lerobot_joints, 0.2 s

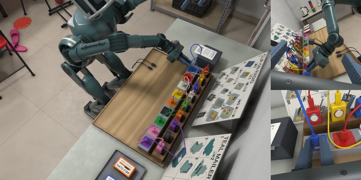R joints 123 -10 -125 85 -124 61 112, 592 100 86, 91 4 -42, 5 -100 1, 15. L joints 110 58 -86 61 -11 96 -105, 477 288 305, -7 -98 -19, -77 18 -61, 110. Torso joints 204. Base. Camera 774 -768 1081, -29 47 -84, 85 52 0
{"right_j1.pos": 123.2, "right_j2.pos": -10.5, "right_j3.pos": -124.9, "right_j4.pos": 85.0, "right_j5.pos": -123.9, "right_j6.pos": 61.1, "right_j7.pos": 111.9, "right_grip.pos": 13, "left_j1.pos": 110.4, "left_j2.pos": 58.4, "left_j3.pos": -85.7, "left_j4.pos": 60.7, "left_j5.pos": -10.8, "left_j6.pos": 96.2, "left_j7.pos": -105.1, "left_grip.pos": 100, "t1.pos": 204.1, "forward.pos": 0.0, "left.pos": 0.0, "turn_left.pos": 0.0}

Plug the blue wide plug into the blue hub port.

{"right_j1.pos": 117.9, "right_j2.pos": -11.6, "right_j3.pos": -124.2, "right_j4.pos": 80.1, "right_j5.pos": -130.3, "right_j6.pos": 65.8, "right_j7.pos": 113.2, "right_grip.pos": 0, "left_j1.pos": 110.2, "left_j2.pos": 58.5, "left_j3.pos": -85.7, "left_j4.pos": 61.0, "left_j5.pos": -10.7, "left_j6.pos": 96.1, "left_j7.pos": -105.2, "left_grip.pos": 100, "t1.pos": 205.4, "forward.pos": 0.0, "left.pos": -0.1, "turn_left.pos": 0.0}
